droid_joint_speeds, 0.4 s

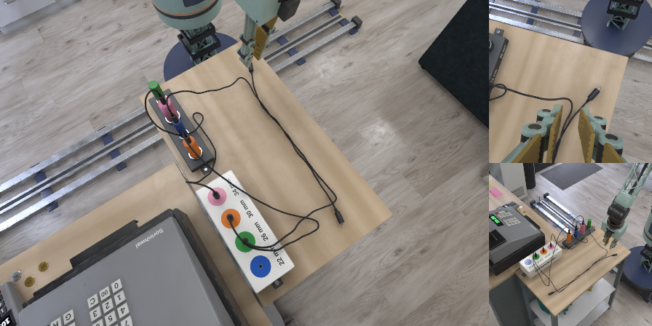R joints 2 31 120 -13 39 0, 616 -70 136, -16 -14 -98, -17 98 -11, 27. Torso joints 154. Camera 1031 -327 705, -30 14 -94, 54 84 -4

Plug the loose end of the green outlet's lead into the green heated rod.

[0.08, 0.05, 0.11, 0.38, -0.23, 0.00, 0.85, 0.000]
